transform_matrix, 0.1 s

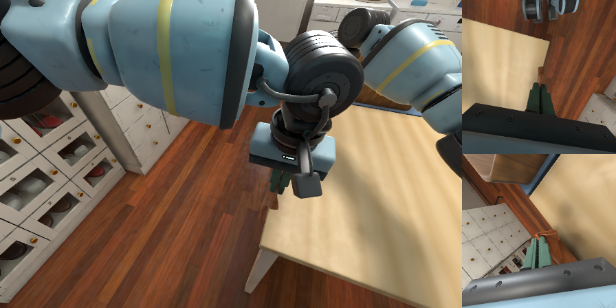R 772 -201 874, 38 32 -87, -65 -57 -50, 3. L 422 -83 873, 0 0 -100, 31 95 -1, 3. Base. Camera 232 1 1172, 67 1 -75, 2 -100 0
right matrix: 0.656 -0.652 0.380 0.772 -0.755 -0.572 0.322 -0.201 0.008 -0.498 -0.867 0.874; gripper: 0.003
left matrix: -0.950 0.311 -0.004 0.422 0.311 0.950 -0.005 -0.083 0.002 -0.006 -1.000 0.873; gripper: 0.003
base: 0.000 0.000 0.000

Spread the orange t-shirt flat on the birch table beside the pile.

right matrix: 0.656 -0.652 0.380 0.772 -0.755 -0.572 0.321 -0.202 0.008 -0.497 -0.867 0.874; gripper: 0.000
left matrix: -0.950 0.311 -0.005 0.422 0.311 0.950 -0.006 -0.083 0.003 -0.007 -1.000 0.873; gripper: 0.002
base: -0.010 -0.031 0.001
